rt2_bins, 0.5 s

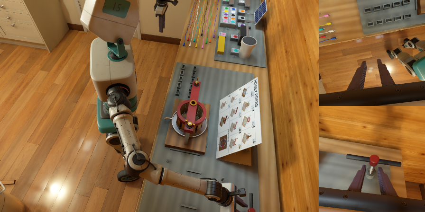R 528 -747 134, 62 -26 -74, -38 -93 1, 36. L 360 361 317, 1 1 -100, -43 -90 -1, 34. Base. Camera 131 -867 1178, 10 58 -81, 99 -17 0

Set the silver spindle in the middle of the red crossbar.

0 143 122 109 128 128 127 183 128 128 128 128 128 128 188 128 128 128
